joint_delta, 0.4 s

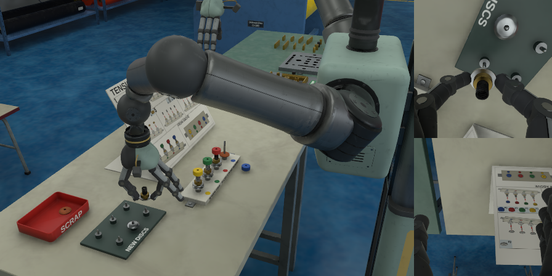R joints -26 146 27 84 -82 50 25, 528 -399 304, 0 0 -100, 0 100 0, 126, tips 0 -75 145, 23 74 147, 0 74 147, -23 74 147. L joints 122 33 -128 106 -65 22 -6, 521 210 72, -3 0 -100, 96 29 -3, 25, tips 0 22 145, 23 -92 138, 0 -21 147, -23 -87 140. Torso joints 670. Base. Camera 89 1028 701, 27 -84 -46, -95 -30 -1

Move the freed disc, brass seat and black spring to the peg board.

R501500500500500500500500 L448508527492490460494485t500495498i500499500m500507498r500500500 B500500500
